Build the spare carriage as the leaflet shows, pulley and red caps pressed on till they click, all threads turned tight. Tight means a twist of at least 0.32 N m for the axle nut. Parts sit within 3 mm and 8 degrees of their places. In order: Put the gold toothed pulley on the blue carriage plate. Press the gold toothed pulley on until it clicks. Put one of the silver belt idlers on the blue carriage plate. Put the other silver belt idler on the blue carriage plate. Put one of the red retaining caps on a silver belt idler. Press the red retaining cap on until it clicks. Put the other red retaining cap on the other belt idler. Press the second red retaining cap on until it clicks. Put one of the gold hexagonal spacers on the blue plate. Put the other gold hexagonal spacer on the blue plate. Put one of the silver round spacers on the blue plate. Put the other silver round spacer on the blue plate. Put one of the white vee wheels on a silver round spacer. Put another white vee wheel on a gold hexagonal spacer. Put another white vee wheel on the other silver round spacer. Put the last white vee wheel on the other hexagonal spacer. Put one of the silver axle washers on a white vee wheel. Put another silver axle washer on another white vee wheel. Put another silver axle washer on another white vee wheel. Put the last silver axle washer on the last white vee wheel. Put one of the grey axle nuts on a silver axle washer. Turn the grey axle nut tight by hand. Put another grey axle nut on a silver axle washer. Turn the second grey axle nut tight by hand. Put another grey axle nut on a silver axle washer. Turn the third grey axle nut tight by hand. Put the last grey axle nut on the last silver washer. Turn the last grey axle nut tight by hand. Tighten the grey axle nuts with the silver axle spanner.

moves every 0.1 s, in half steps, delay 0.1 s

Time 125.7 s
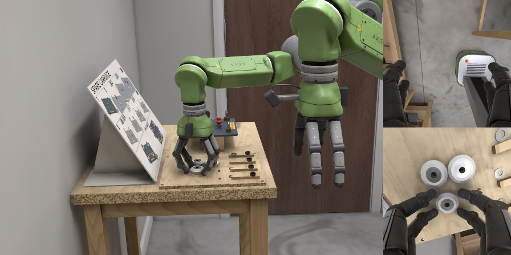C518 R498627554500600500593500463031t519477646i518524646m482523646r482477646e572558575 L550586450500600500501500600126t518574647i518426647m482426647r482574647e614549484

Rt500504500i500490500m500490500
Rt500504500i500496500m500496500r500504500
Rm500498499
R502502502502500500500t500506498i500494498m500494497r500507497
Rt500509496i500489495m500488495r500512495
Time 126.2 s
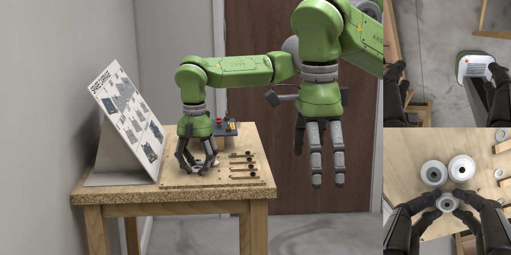C518 R497627554500600500593500463016t519485647i518517647m482516647r482484647e572558575 L550586450500600500501500600126t518574647i518426647m482426647r482574647e614549484

Ri500488495m500488495r500512495
hold
R502498502
R505490506r500509497
R507480511i500491497
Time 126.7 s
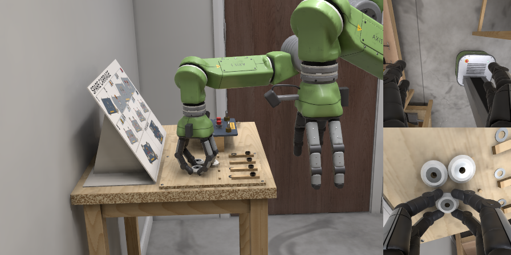C518 R498627554500600501593500463011t519487646i518514645m482514645r482487645e572558574 L550586450500600500501500600126t518574647i518426647m482426647r482574647e614549484

R511466525
R514456541
R522448562
R530444577
R533444589
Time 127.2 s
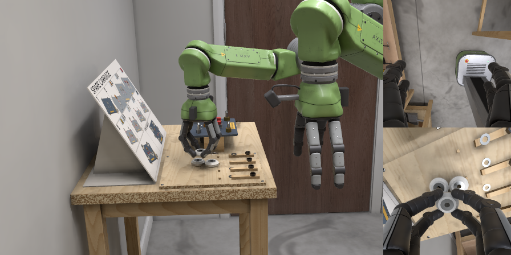C518 R501617565499600500593501463012t519487646i518514646m482514645r482487646e576559579 L550586450500600500501500600126t518574647i518426647m482426647r482574647e614549484

R534446597
R534454599
R536464599
R536480599
R536490599
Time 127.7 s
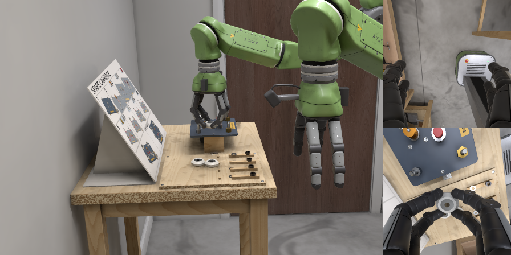C518 R509605590499600500593501463012t519487646i518514646m482514645r482487646e585560589 L550586450500600500501500600126t518574647i518426647m482426647r482574647e614549484

R536496599
R536498599
R536500599
R534500595
R531500585
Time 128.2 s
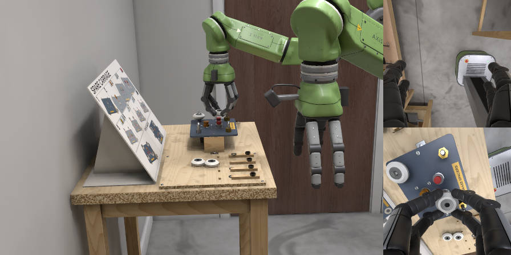C518 R517605613500600500593500463012t519487646i518514646m482514645r482487646e591560598 L550586450500600500501500600126t518574647i518426647m482426647r482574647e614549484

R528500574
R522500556
R516500537t499507497i501490496m501491497r501510496
R510498519
R505498510500502500500
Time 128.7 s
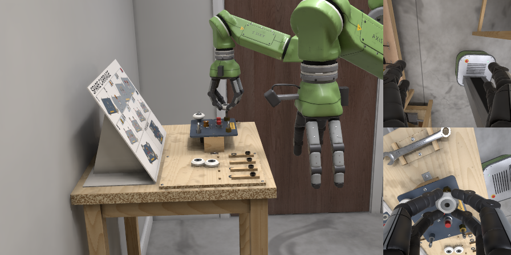C518 R523605631500600500593500463012t519487646i518514645m482514645r482487645e593559603 L550586450500600500501500600126t518574647i518426647m482426647r482574647e614549484

hold
hold
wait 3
R502498498
hold
R502500498
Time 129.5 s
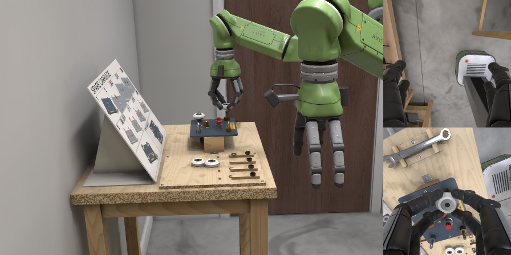C518 R523605632500600500593500463012t519487645i518514645m482514645r482487645e593559604 L550586450500600500501500600126t518574647i518426647m482426647r482574647e614549484

hold
hold
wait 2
R502500502
R502504502
R502508502
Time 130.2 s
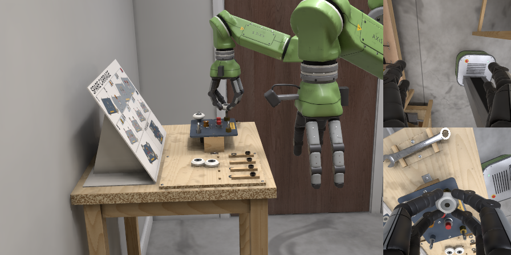C518 R523606632500600500593500463012t519487645i518514645m482514645r482487645e593559604 L550586450500600500501500600126t518574647i518426647m482426647r482574647e614549484

R502510500
R502510500
R502508500
R502510500
R502510500
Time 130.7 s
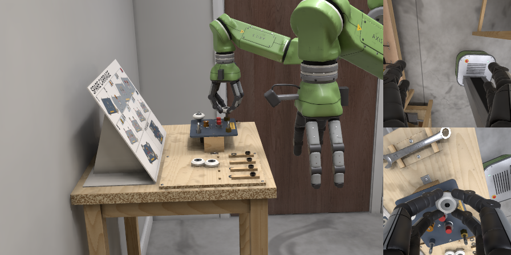C518 R523608632500600500593500463012t519487645i518514645m482514645r482487645e593561604 L550586450500600500501500600126t518574647i518426647m482426647r482574647e614549484

R502510498
R502512498
R502510500
R502510500i501490496m501490497r501510496
Ri501490496m501490497r501510496
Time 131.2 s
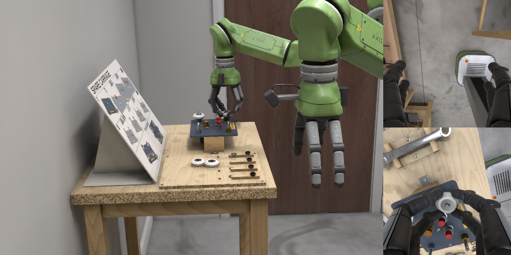C518 R523612632500600500593500463012t519487645i518515645m482514646r482487645e594562604 L550586450500600500501500600126t518574647i518426647m482426647r482574647e614550484

Ri501490496m501490497r501510496
Ri501489496m501490496r501510496
Ri501489496m501490496r501510496
Rt499506498i501491497m501492497r501508497
Rt499502499i500496499m500497499r500503499
R502500500500502500500t500499500i500501500m500501500r500499500
Rt500499500i500501500m500501500
Rt500499500i500502500m500502500r500499500
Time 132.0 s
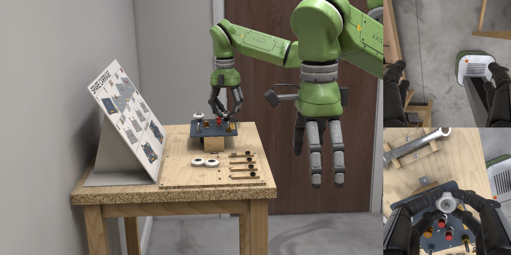C518 R523612632500600500593500462014t519486646i518515646m482515646r482486646e594562604 L550586450500600500501500600126t518574647i518426647m482426647r482574647e614549484

Rt500498500i500502500m500502500r500498500
R502498500t500495500i500505500m500506500r500495500
R499486494500504500500t499491500i500509500m500509500r500491500
R496470482500512500500t499491500i500509500m500509500r500491500
R486462459500526500500t499495501i500504501m500505501r500494501
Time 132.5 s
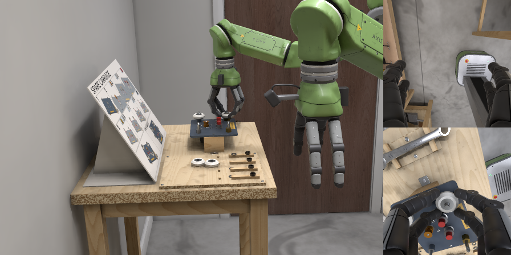C518 R523612632500600500592500461021t519482646i518519646m482519646r482482646e594562603 L550586450500600500501500600126t518574647i518426647m482426647r482574647e614550484

R475462434500540500500m500501501r500498501
R467474417500550500500
R464488409500554500500m500499500
R464498407500556500500
R464504405500558500500
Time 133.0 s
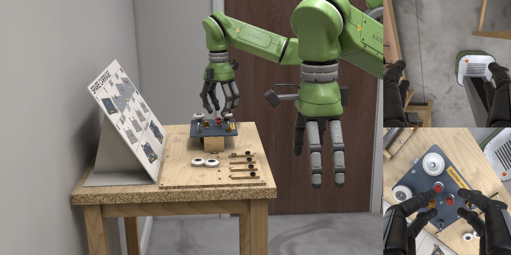C518 R516604614500600501572500430034t518475647i518525647m482525647r482475647e589561598 L550586450500600500501500600126t518574647i518426647m482426647r482574647e614550484

R464512407498558502500
R464520407498558502500
R464530409498558502500e470502467 Le498502500
R464536409500558502500
R464542407498558502500
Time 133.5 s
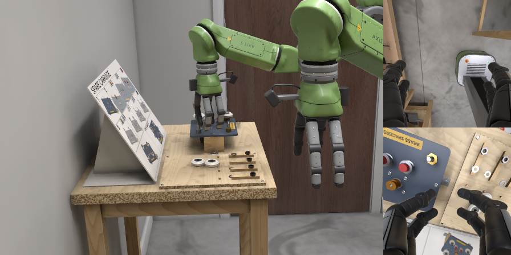C518 R507609589500600501527501404034t518475647i518525647m482524647r482475647e582563589 L550586450500600500501500600126t518574647i518426647m482426647r482574647e614550484

R465544411498556502500
R472542428498546502500
R481538448498532502500
R489530471498518502500
R497520490
